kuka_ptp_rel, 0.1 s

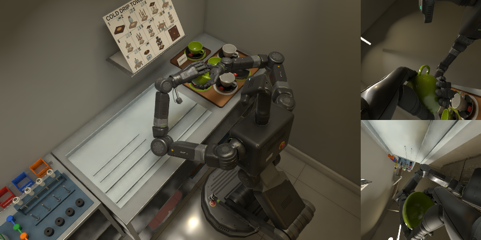R joints 105 48 -86 110 13 34 -74, 466 18 318, 15 72 68, -38 68 -63, 96, tips 15 -15 121, 21 111 121, 4 105 125, -13 102 122, -28 98 106. L joints 84 30 -31 97 127 -67 -57, 464 24 321, 14 -79 -59, 43 59 -68, 95, tips 15 10 123, 21 -102 126, 4 -97 127, -12 -98 122, -28 -106 101. Torso joints 155. Base. Camera -193 750 1284, 43 -39 -81, -67 -74 0

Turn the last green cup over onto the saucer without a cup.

R: GRIP(85.3)
R: SET_thumb({thumb_x 0.2, thumb_y 1.6, thumb_z 0.6})
R: SET_index({index_x -1.0, index_y -0.9, index_z 0.2})
R: SET_middle({middle_x -0.1, middle_y -2.3, middle_z 0.3})
L: GRIP(79.6)
